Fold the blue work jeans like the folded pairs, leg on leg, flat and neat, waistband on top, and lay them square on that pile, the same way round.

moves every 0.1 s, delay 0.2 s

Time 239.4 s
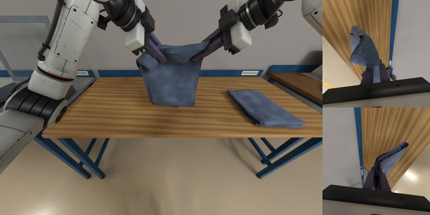C540 R532530365449566555502565424015e611528285 L503530364549566557498435576017e428542298 E500540

R501498499
hold
hold
hold
hold
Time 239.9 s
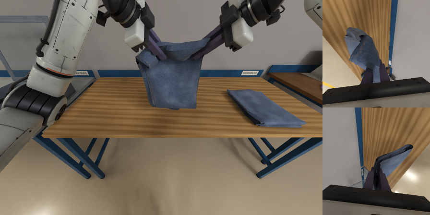C540 R532529365449566555502565424015e611527285 L503529364549566557498435576017e428541298 E500540

hold
hold
hold
hold
hold
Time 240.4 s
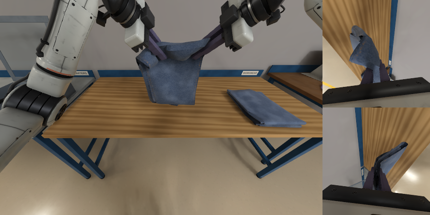C540 R532529365449566555502565424015e611527285 L503529364549566557498435576017e428541298 E500540

hold
hold
hold
hold
hold
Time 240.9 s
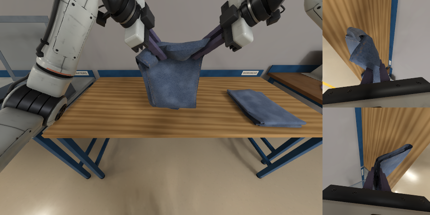C540 R532529365449566555502565424015e611527285 L503529364549566557498435576017e428541298 E500540

hold
hold
hold
B501500498
B501500493
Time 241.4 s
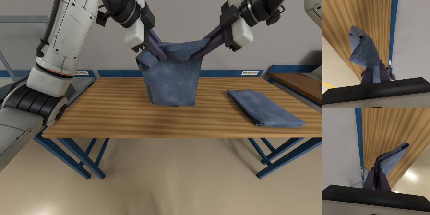C540 R532529365449566555502565424015e611527285 L503529364549566557498435576017e428541298 E500540

B501500486
B502500478
B503500471
L501499499 B503500465
B503500460
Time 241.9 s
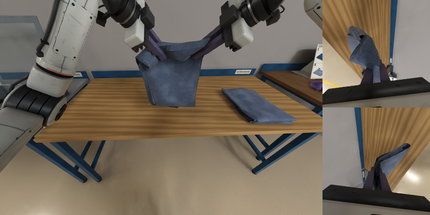C540 R532529365449566555502565424015e610527286 L503529364549566557498435576017e427541298 E500540

R501499499 B504500454
R501499499 B505500448
B505500443
R501499499 B505499438
L501498499500501501500 B506499433
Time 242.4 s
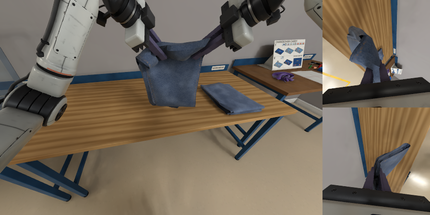C540 R532529365449566555502565424015e609527287 L503529364549566557498436576017e426541296 E500540

R502499499 B506500429
B506500426
R500498499499501500500 B507499424
B507499421
B507500419
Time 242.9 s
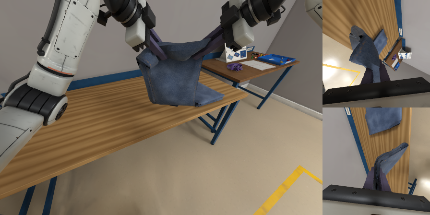C540 R532529365449566554502564424015e609528288 L503529364549567557498436577017e426540296 E500540

R501499499 L500499499500501500500 B507500418
B508499417
B508499416
B507500417
B507500418
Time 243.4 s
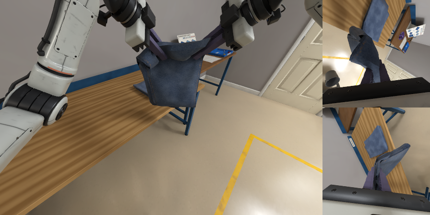C540 R532529365449567554502564423015e608527288 L504529364549566556498436577017e426540296 E500540

B507499420
B507499422
B506499425
L499498498 B506500428
B506500431
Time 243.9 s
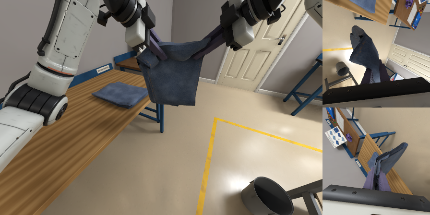C540 R532529365449567554502564423015e608527288 L504529364549567556498436577017e426540296 E500540

R499499499 B506500435
B505500440
B505500445
B504499450
B504499456
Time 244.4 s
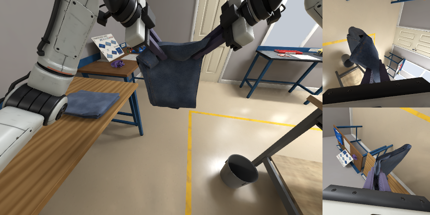C540 R532529365449567554502564423015e609527287 L503529364549567556498436577017e427540297 E500540

L499499499 B503500463
B503500469
L497498499 B502500475
R499499500 B502500481
B501500488
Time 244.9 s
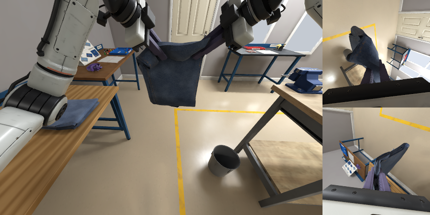C540 R532529365449567554502564423015e610527286 L503529364549566556498436577017e428540298 E500540

L498499499501500500500
B503500500
B510500500
B518500500
R501500502500500501500 B525500500
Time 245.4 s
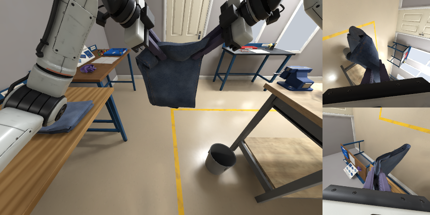C540 R532528365449567554502564423015e610527285 L503529364549566557497436576017e428541298 E500540

B532500500
B538500500
B544500501
B550500501
B555500501
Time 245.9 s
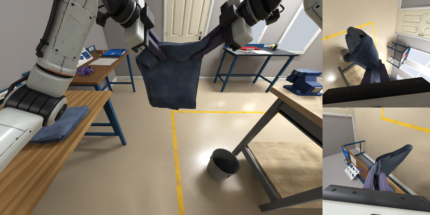C540 R532529365449567554502564423015e610527283 L503529364549566557498436577017e428541296 E500540

B560500501
B563500500
B566500500
B568500501
R500499499 B570500501
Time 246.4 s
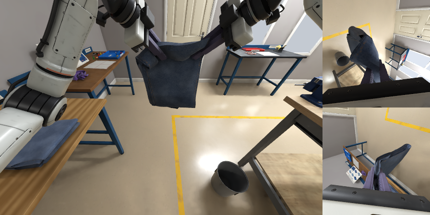C540 R532529365449567554503564423015e610527282 L503529364549566557498436577017e428541295 E500540

B571500501
B571501501
B569501501
B567500501
B565499501
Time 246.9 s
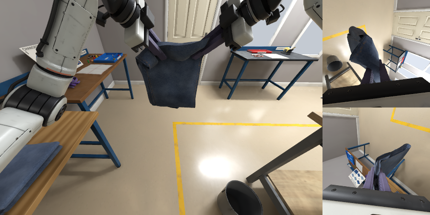C540 R532529365449567554503564423015e610527281 L503529364549566557498436577017e428541295 E500540

B563500500
B559500500
L499498499 B554500501
B548500501
B542500500
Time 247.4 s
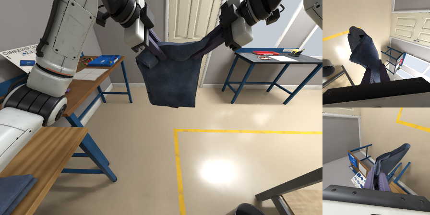C540 R532529365449567554503564423015e610527282 L503529364549566557498436577017e428541295 E500540

B536500500
B530500500
B523500500
B515500501
B508500501
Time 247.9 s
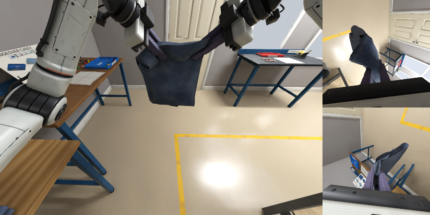C540 R532529365449567554503564423015e610527284 L503529364549566557498436577017e428541297 E500540

B502500501
B500500506
B501500513
B502500520
B503500526
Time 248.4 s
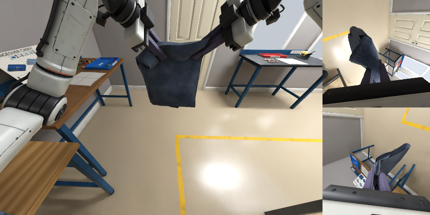C540 R532528365449567554502564423015e610527285 L503529364549566557498436577017e428541299 E500540

R499499500 L498499499500500501500 B503500533
B504500539
B504500545
B505500551
L499498500 B505501557
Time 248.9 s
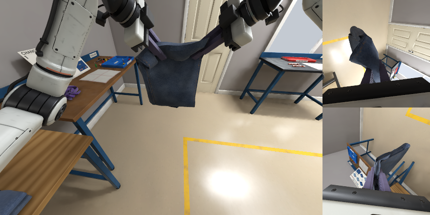C540 R532529365449567554502564423015e611527283 L503529364549567557498436577017e430540300 E500540

R499499499 B505501561
B506500565
B506500569
L500499499 B506500573
B507501576
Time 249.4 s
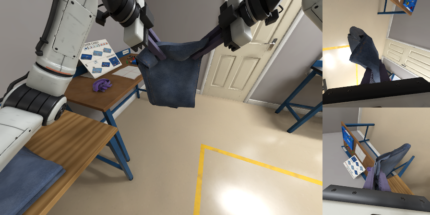C540 R531529365449567554502564423015e612527282 L502529364549567556498436577017e430540300 E500540

R499498499 L498498499 B507501579
B507501581
B507500582
B507500583
B507500583
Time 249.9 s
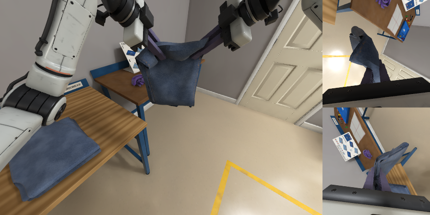C540 R531529365449567554501564423015e612527282 L502529364549567556499436577017e431540300 E500540

B507501583
B507501582
B507501581
B507500579
B507500577
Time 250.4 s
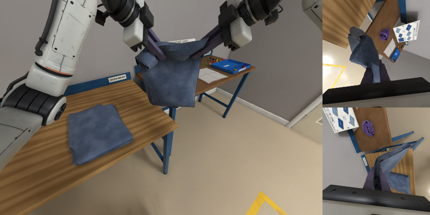C540 R531529365449567554501564423015e612527282 L502529364549567556499436577017e431540300 E500540

B507500574
B506501570
B506501566
B505500561
B505500557
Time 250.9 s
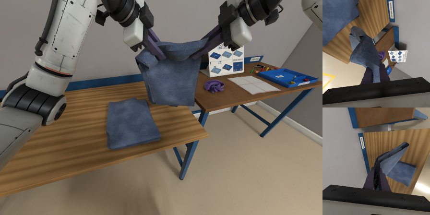C540 R531529365449567554501564423015e612527282 L502529364549567556499436577017e430540300 E500540

R502499498 L501498499 B504500552
B504500546
B504500540
B503500534
L500499500 B502500527
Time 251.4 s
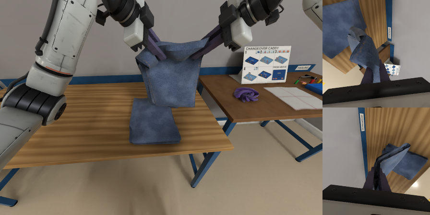C540 R531529365449567554501564423015e611527283 L502529364549567556499436577017e430540299 E500540

B502500521
R502499499 L501498499 B502500514
R502499499 L501499499 B501500507
hold
hold
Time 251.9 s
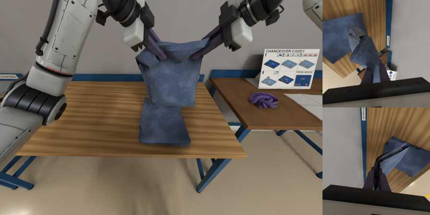C540 R532529365449567554501564423015e610527285 L503529364549567556499436577017e429540299 E500540

hold
hold
R500499499500500500500 L500499499500500500500
R500499499 L500499499
hold
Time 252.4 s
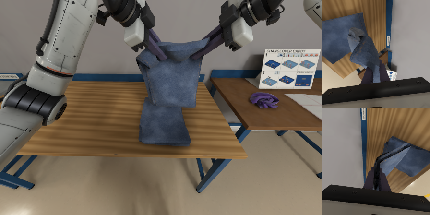C540 R532529365449566555501564423015e610527285 L503529364549567556499436577017e428540298 E500540

hold
hold
hold
hold
hold
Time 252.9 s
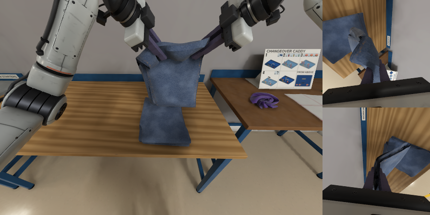C540 R532529365449566555501564423015e610527285 L503529364549567556500436577017e428540299 E500540

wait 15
R499499505 L498499505
R498499511501499500500 L497499511502499500500
R497500513502499500500 L496499514
R497500513 L496498513502499499500
R497499513502500500500 L497498513502499499500
R497498514502499499500 L496499514502499500500
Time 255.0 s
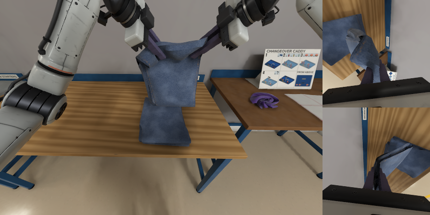C540 R531529369448566555501565424015e608527287 L502529368548567557500435576017e429539299 E500540

R497499515502499499500 L496499515502499500500
R496499515503499500500 L496499515503499500500
R496500516 L496499516503499499500
R497499518503500500500 L496498517503499499500
R496499519 L495498519503499500500
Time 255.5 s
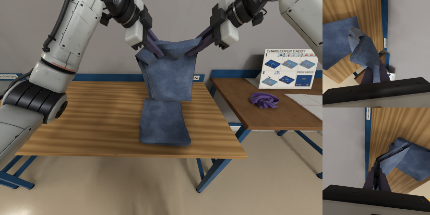C540 R529529377448564557501567426015e603527290 L500529376548565559499433574017e430539299 E500540

R496500519503499500500 L495499519503499500500
R495500520 L495499520503499499500
R495500520503499499500 L495500520503499499500
R496500521504499499500 L495500521504499500500
R496500521504500500500 L495500521504499500500
